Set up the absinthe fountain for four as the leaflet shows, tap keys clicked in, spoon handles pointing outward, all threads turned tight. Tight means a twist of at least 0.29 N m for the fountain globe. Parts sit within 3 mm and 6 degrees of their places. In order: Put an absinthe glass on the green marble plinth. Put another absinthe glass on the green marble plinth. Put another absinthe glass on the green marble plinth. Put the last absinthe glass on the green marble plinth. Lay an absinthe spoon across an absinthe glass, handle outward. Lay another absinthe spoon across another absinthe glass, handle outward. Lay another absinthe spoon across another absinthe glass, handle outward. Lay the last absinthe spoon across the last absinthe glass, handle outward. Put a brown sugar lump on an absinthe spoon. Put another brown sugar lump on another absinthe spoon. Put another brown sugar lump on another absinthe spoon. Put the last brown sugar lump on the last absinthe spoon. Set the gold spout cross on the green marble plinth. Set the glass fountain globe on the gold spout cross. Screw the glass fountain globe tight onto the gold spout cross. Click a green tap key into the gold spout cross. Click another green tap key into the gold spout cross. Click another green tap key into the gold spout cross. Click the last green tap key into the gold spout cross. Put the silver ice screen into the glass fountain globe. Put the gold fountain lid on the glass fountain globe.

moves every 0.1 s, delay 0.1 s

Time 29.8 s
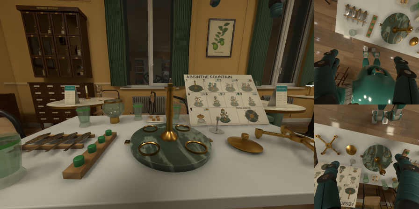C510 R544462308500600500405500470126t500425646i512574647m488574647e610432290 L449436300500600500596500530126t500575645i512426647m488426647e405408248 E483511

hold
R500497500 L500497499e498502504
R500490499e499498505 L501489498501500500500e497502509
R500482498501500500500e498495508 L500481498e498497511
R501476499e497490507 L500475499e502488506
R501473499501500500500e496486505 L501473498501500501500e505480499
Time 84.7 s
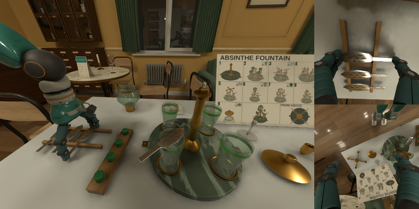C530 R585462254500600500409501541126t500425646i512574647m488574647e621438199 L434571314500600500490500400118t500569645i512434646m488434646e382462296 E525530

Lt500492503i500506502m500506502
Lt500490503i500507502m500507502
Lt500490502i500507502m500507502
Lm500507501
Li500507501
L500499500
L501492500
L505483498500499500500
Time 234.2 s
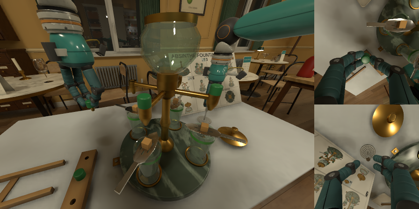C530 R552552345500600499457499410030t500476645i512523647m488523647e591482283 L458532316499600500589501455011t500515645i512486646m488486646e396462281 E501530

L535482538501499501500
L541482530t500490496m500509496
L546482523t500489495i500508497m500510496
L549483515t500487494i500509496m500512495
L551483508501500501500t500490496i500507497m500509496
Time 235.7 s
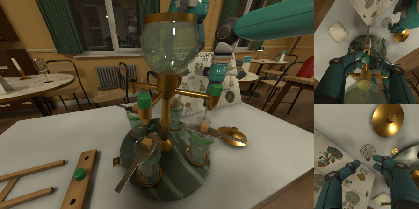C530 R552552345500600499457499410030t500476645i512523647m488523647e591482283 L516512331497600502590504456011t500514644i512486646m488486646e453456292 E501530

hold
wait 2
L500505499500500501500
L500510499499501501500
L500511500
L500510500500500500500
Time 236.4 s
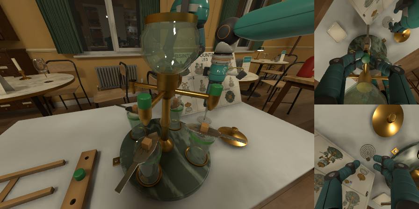C530 R552552345500600499457499410030t500476645i512523647m488523647e591482283 L516515331496600501589504455011t500514644i512486646m488486646e454458292 E501530

L500510500
L500509500
L500507500
L500509500t500489495i500508497m500511495
Lt500487495i500510497m500513495
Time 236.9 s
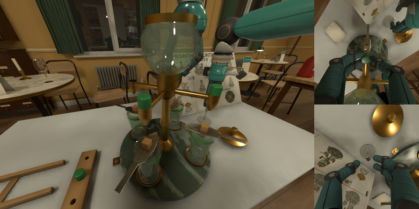C530 R552552345500600500457499410030t500476645i512523647m488523647e591482283 L516519331496600502589504455011t500514644i512486645m488486646e454459292 E501530

L499507500t500485494i500511496m500514494
Lt500484493i500512495m500516494
Lt500483493
hold
Li500513496
Lt500483492
L499504500
L499502500
L499499500
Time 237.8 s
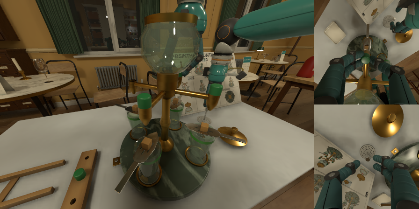C530 R552552345500600499457499410030t500476645i512523647m488523647e591482283 L516519331496600502589504455010t500514644i512487646m488486646e454459292 E501530

L499497500
Lt500484493i500512495m500515494
hold
hold
Lt500485493i500510495m500514494
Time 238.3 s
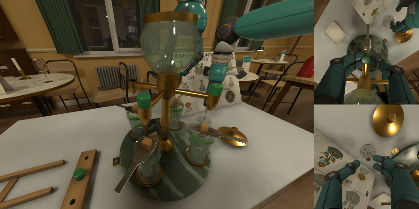C530 R552552345500600500457499410030t500476645i512523647m488523647e592482283 L516518331496600502589504455011t500515645i512487646m488486646e454459292 E501530

Li500510496m500513495
R500501499 Lt500485494
Lt500489495i500507497m500510496
Lt500496499i500503499m500503499
L500497499t500501500i500499500m500499500
Lt500502500i500498500m500498500
L500497499t500503500i500497500m500497500
L500492500t500504500i500496500m500496500
L498484500500499500500t500510500i500488500m500489500
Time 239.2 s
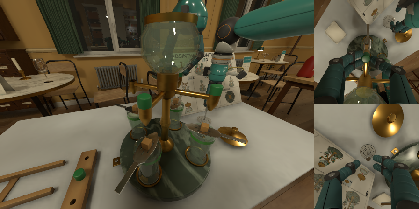C530 R552552345500600500457499410030t500476645i512523647m488523647e592482283 L516517331496600502589504455017t500518645i512484646m488484647e454458292 E501530

L488478500500495500500i500489500
L477479501500490500500t500507500i500492500
L463490502500484500500
L453504501500479499500
L447511499500476499500e447501499
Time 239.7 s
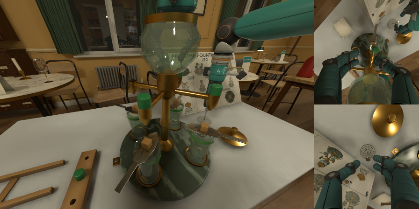C530 R552552345500600500457499410030t500476645i512523647m488523647e592482283 L504509332496600501596504473037t500528645i512473646m488474647e438454293 E501530

L447512496500474499500
L449513491500473499500
L450515486500472499500
L453515480500471500500
L456515473500471500500
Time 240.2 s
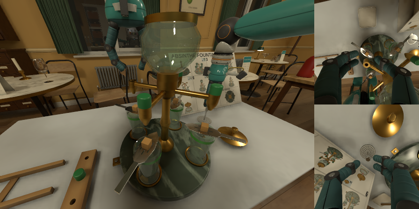C530 R552552345500600500457499410030t500476645i512523647m488523647e592482283 L475516327498600501597502524037t500528645i512473646m488473647e409455287 E501530

L462514466500471499500
L469514460500472499500
L476514454499474500500
L482515452499475500500e473498479
L487522454499477499500
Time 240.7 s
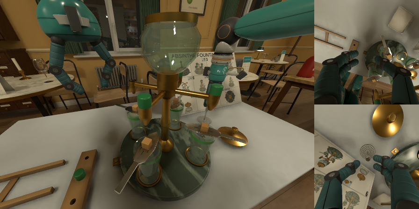C530 R552552345500600499457499410030t500476645i512523647m488523647e592482283 L458524305499600501572500569037t500528645i512473646m488473647e389455275 E501530

L489530458499480499500
L491539466499484500500
L493545475500488500500
L496547484500493500500
L498545491500496500500e502524503
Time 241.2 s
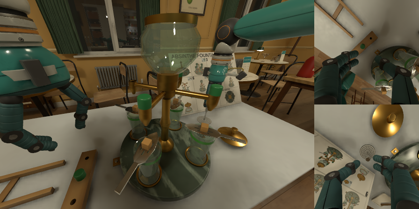C530 R552552345500600499457499410030t500476645i512523647m488523647e591482283 L453544286500600500548500588037t500528645i512473646m488473647e383466270 E501530

L499538496500497500500
L500530498
L500520500
L500512500
L499506500
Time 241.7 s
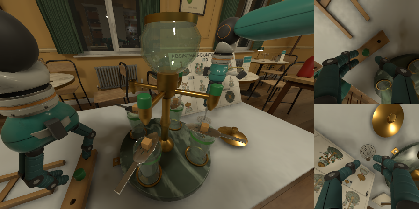C530 R552552345500600500457499410030t500476645i512523647m488523647e592482283 L452560284500600500545500589037t500528645i512473646m488473647e384474271 E501530

hold
hold
hold
hold
L500508501t500492500i500508500m500508500
L500516501t500489500i500511500m500512500
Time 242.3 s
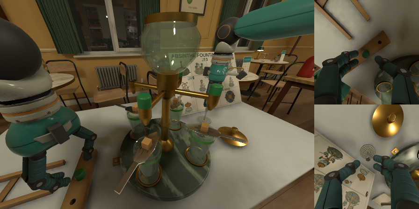C530 R552552345500600500457499410030t500476645i512523647m488523647e592482283 L452563285500600500545500589035t500527645i512474646m488474647e384476271 E501530

L500516500499500500500t500489500i500511500m500512500
L500510500t500498500i500501500m500501500
L500505500t500494498i500505499m500505498
Lt500486494i500511496m500511496
Lt500478490i500518493m500518493
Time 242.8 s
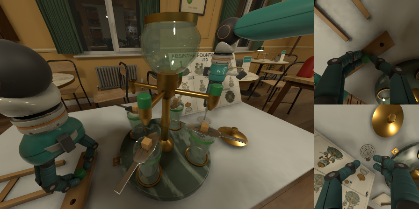C530 R552552345500600500457499410030t500476645i512523647m488523647e592482283 L452568284500600499545501589013t500515644i512485646m488485646e385479272 E501530

Lt500480491i500516494m500518493
Lt500483492i500512495m500515494
Lt500488495i500509497m500512496
Li500508497
hold
Lt500489495
L500499500
L500491500
L501480501
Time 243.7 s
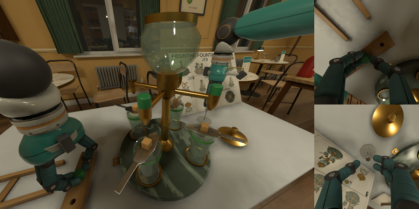C530 R552552345500600499457499410030t500476645i512523647m488523647e592482283 L452567284500600499545501589011t500514644i512486645m488485646e385478271 E501530

L504468504t500489496m500511496e499478502
L507459508
L513454514i500507498
L517455520
L521456525499500500500
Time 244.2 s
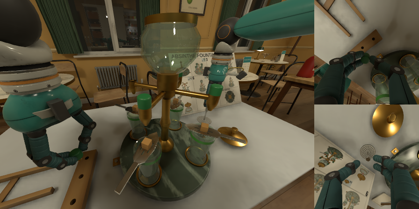C530 R552552345500600499457499410030t500476645i512523647m488523647e592482283 L456547289500600500545500589011t500514644i512486646m488485646e387466274 E501530

L523459527
L525461529499500501500
L526462530e530482518
L527463531499499501500t500490496m500510496e531482516
L526464530i500506497e531484514
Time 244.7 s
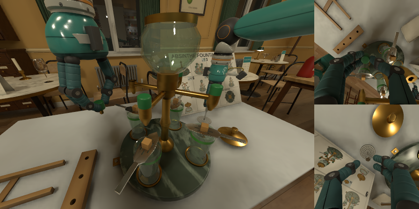C530 R552552345500600499457499410030t500476645i512523647m488523647e592482283 L469525305499600498545503589011t500514644i512486646m488485646e402456283 E501530

L524468528
L521474524
L518482520500500500500
L514492516
L508501509500500500500
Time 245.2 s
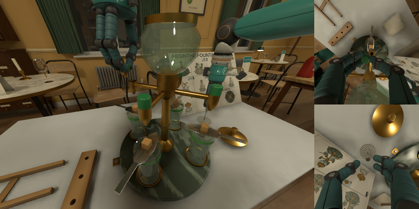C530 R552552345500600499457499410030t500476645i512523647m488523647e591482283 L481511318498600497544504590011t500514644i512486645m488485646e415452289 E501530

L502506503
L499506501
hold
hold
hold
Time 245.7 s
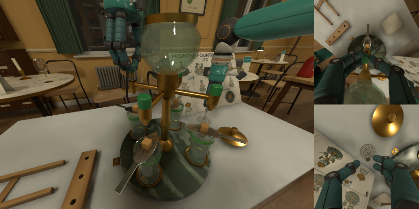C530 R552552345500600500457499410030t500476645i512523647m488523647e591482283 L482513320498600497544504590011t500514644i512486645m488485646e416453289 E501530

hold
L501506499
L501511499501501501500
L500511499
L500510500
L500510500
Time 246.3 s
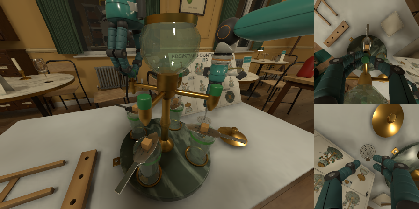C530 R552552345500600500457499410030t500476645i512523647m488523647e591482283 L482517320497600498545503589011t500514644i512486645m488485646e416455289 E501530

L500510500
L500508499t500488495i500507498m500511496
L500509499t500487494i500509497m500513495
Lt500484492i500511496m500514494
Lt500483492i500512496m500516494
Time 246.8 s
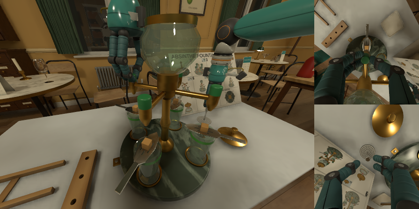C530 R552552345500600499457499410030t500476645i512523647m488523647e591482283 L482519320497600498545503589010t500514644i512486645m488486645e416456290 E501530

hold
Lt500482492i500513496m500517494
Lt500482491m500517493
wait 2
L501505499
L501502499
L501500498
L501498498
L501497499
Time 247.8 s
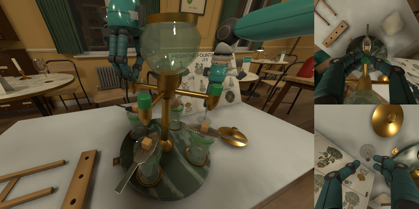C530 R552552345500600499457499410030t500476645i512523647m488523647e592482283 L482519320497600498545503589010t500514644i512487645m488486645e416456289 E501530

hold
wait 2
L501498499
Lt500483492i500512495m500516494
R500502499t500504500i500496500m500495500 Lt500487494i500509496m500512495
R500507499t500505500i500495500m500494500 Lt500495498i500503499m500504498
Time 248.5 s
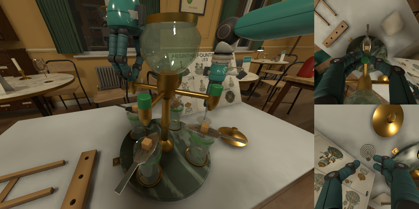C530 R552552345500600500457499410030t500476645i512523647m488523647e592482282 L482519320497600498545503589010t500514644i512487646m488486646e416456289 E501530

R500512500 L501497499t500501500i500499500m500499500
R500514500t500505500i500495500m500494499 Lt500502500i500498500m500498500
R500513500t500505500i500495500m500494500 L501497499t500503500i500497500m500497500
R500510499i500495500m500494500 L500493499t500503500i500496500m500496500
R500506500t500505500i500495500m500495500 L498488500t500508500i500490500m500492500
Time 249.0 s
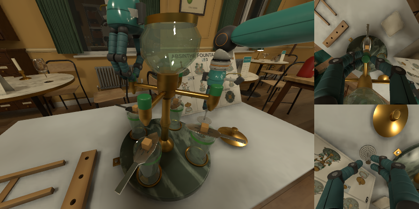C530 R552558345500600499457499410014t500484645i512516647m488515647e590485282 L483517320497600498545503589017t500518644i512484646m488483646e416455289 E501530

R500503500t500505500i500495500m500496500 L489487501500500499500t500507501
Rt500502499i500498499m500498499 L480490502501500499500t500506501i500494501m500494501
Rt500505498i500496498m500495498 L475492502501500499500
Rt500507496i500494497m500493497 L477494502501500499500
Ri500495498 L483496502501500499500t500501500
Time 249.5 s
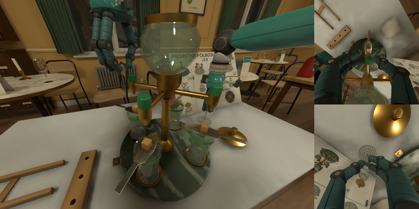C530 R552559345500600499457499410005t500488645i512511646m488510646e590486282 L474512321499600499545501589033t500525645i512475647m488476647e407452286 E501530

R500498500t500506498 L489498501
R500491500i500495499m500496499
R500482500 L499500500
R500469500500500501500
R500459500t500506498i500494498
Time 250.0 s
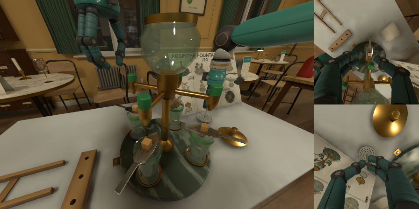C530 R552554345499600499457499410003t500490644i512510646m488508646e592482282 L470511321500600500545500589033t500526645i512475647m488475647e405452284 E501530

R499452499e507473501
R498448498
R498447497
R498448496i500495498
R498447496t500505498
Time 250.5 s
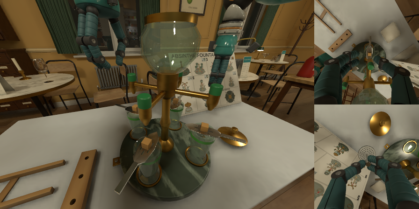C530 R551526344499600500457499410003t500490645i512510646m488508646e595468283 L470511321500600500545500589033t500526645i512475647m488475647e405452284 E501530

R496448495
R495448493
R494449491m500497499e497473499
R493449489t500504498e496472498
R490451486i500496498e496470497
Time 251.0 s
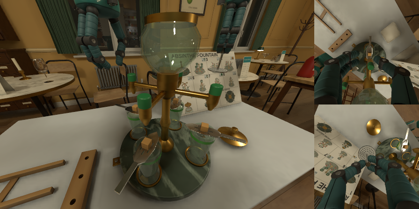C530 R549497340499600500457500410003t500490645i512510646m488508646e594454282 L470511321500600500545500589033t500526645i512475647m488475647e405452284 E501530

R487454480e497467494
R483460474499501500500e498466491
R476469469e498471492
R469481466t500506498i500495499m500496499e496475493
R463486468i500494498e490482498
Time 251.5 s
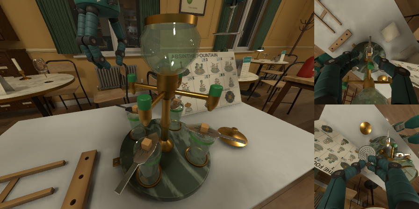C530 R539477326499600499456499410003t500489645i512510646m488508646e592437278 L470511321500600500545500589033t500526645i512475647m488475647e405452285 E501530

R459484472499500501500e482485502
R456487475e475488506
R455486479t500505498i500495498e471488506
R458488483499499500500i500496499m500497499e470490506
R464491486t500504499e473493505
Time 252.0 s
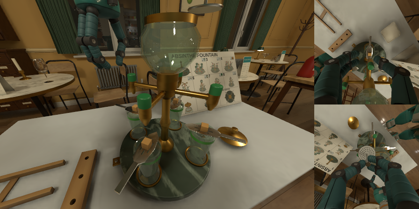C530 R516469312499600498457498410003t500490645i512510646m488508646e579430280 L470511321500600500545500589033t500526645i512475647m488475647e405452284 E501530

R473500490499500501500t500503499e482498504
R482505494i500497499m500498499
R492509497t500503499
R498509500t500502499i500498499m500499499
R500505501
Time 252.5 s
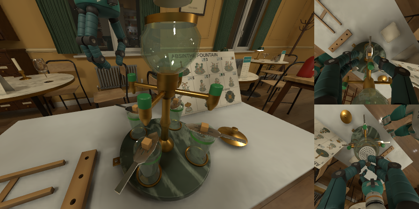C530 R505470308498600497457497410003t500489645i512511647m488508647e573430282 L470511321500600500545500589033t500526645i512475647m488475647e405452285 E501530

R500502500t500501499
Rt500502499m500499500
Rt500503499i500497499m500498500
Rt500505498i500496498m500497499
hold
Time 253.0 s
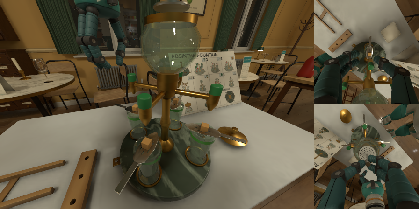C530 R505471308498600497457497410004t500489645i512511646m488509647e573431282 L470511321500600500545500589033t500526645i512475647m488475647e405452285 E501530

hold
R500507501500499499500t500504499i500497499
R500516501i500496499
R500526501500499499500
R500532501
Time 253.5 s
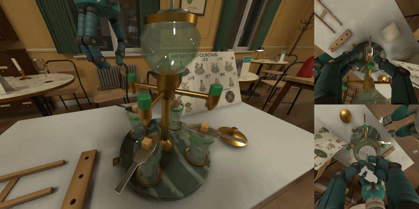C530 R505476308499600497458497409003t500489645i512511646m488508646e574434284 L470511321500600500545500589033t500526645i512475647m488475647e405452285 E501530

R500534500i500497499m500498499e505514504
R500531500t500503499e504512503
R500525500t500502499i500498499m500499500e503511503
R500520500e502510503
R500514501
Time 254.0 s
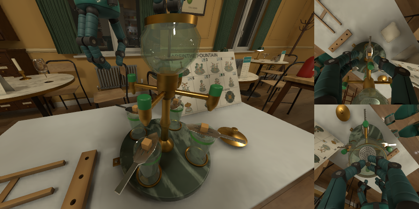C530 R505492308500600497458497409004t500489645i512511646m488509647e576441286 L470511321500600500545500589033t500526645i512475647m488475647e405452285 E501530

R500507500t500502499
R500503499
hold
hold
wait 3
Rt500501500i500499500m500499500
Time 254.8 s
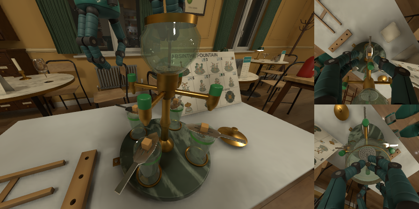C530 R505495308499600497458497409004t500489645i512511646m488509647e576442286 L470511321500600500545500589033t500526645i512475647m488475647e405452284 E501530

Rt500499500i500501500m500501500
R500498500t500498500i500502500m500502500
R500491500t500496500i500504500m500504500
R500482500
R500475500t500498500m500503500
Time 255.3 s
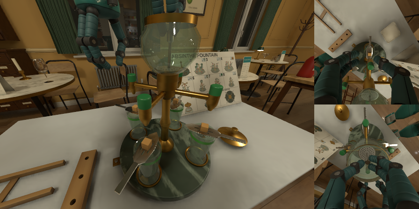C530 R505491309499600497458497409011t500485645i512514647m488512647e576440285 L470511321500600500545500589033t500526645i512475647m488475647e405452284 E501530

R500472500i500501500m500503500
R500476500i500499500
R500485500i500499500
R500493500
hold
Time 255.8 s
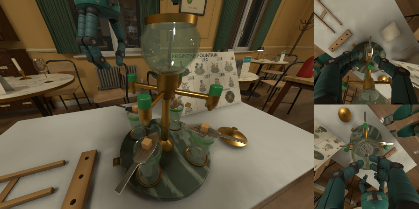C530 R505481309499600497458497409013t500485645i512514647m488514647e574436284 L470511321500600500545500589033t500526645i512475647m488475647e405452284 E501530

hold
R504495502t500496500i500504500m500504500
R509491504t500488500i500512500m500512500e505493496
R518497509t500487500i500513500m500513500
R527507514t500490500
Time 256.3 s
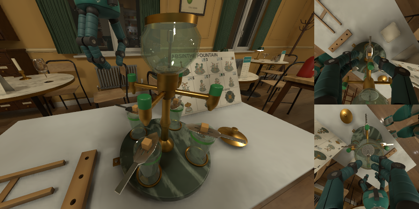C530 R509479311499600497458497409030t500476646i512522647m488523647e577435283 L470511321500600500545500589033t500526645i512475647m488475647e405452284 E501530

R537515518500501500500
R543518519
R546518517i500501500
R547518514501500500500e532509488
R547518510e532508486
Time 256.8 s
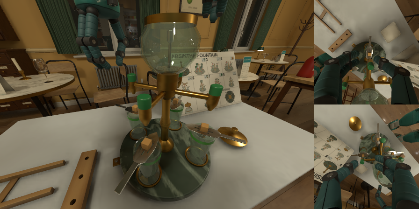C530 R533488320499600498457498410040t500471646i512527647m488528647e593441279 L470511321500600500545500589033t500526645i512475647m488475647e405452284 E501530

R547519507e532509484
R547522502501501499500
R545524497
R537532495
R529540496
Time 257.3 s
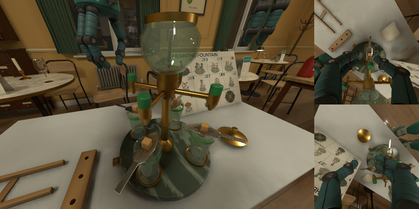C530 R557501320499600499456499410040t500471646i512528647m488528647e610448269 L470510321500600500545500589033t500526645i512475647m488475647e405452285 E501530

R522546497
R517549498e511517493
R512551498e507517496
R509551498e505520499
R506552499e502522501
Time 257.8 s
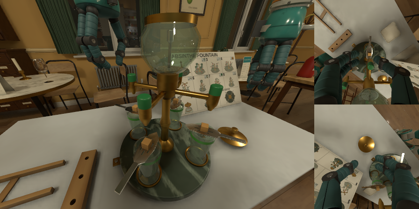C530 R565528319500600499456499410040t500471646i512528647m488528647e616458266 L470511321500600500545500589033t500526645i512475647m488475647e405452285 E501530

R505552500e500523502
R503547500501500500500e499521502
R502545499e497521504
R501536500
R500527500
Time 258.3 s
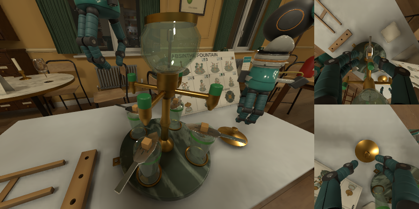C530 R567553319499600499456499410040t500471646i512528647m488528647e615470268 L470511321500600500545500589033t500526645i512475647m488475647e405452284 E501530

R500519500
R500512500
hold
hold
hold
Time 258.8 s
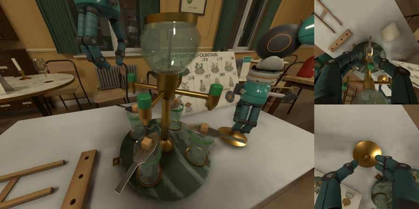C530 R567559319499600499456499410040t500471646i512528647m488528647e614473268 L470511321500600500545500589033t500526645i512475647m488475647e405452284 E501530

hold
R500500500
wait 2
R500506500t500509500i500491500m500491500
R500511501t500512500i500488500m500487500
R499513500t500512500i500488500m500487500
R499512500i500494500m500494500
R500510500t500506498i500495498m500495498
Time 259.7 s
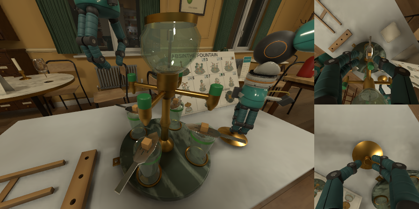C530 R567563319499600499456499410017t500482646i512517647m488516647e613476269 L470511321500600500545500589033t500526645i512475647m488475647e405452284 E501530

R500506500t500503500i500496500m500496500
Rt500504499i500496499m500496499
R500501500t500510496i500492497m500491497
Rt500517491i500487494m500487494
Rt500517492
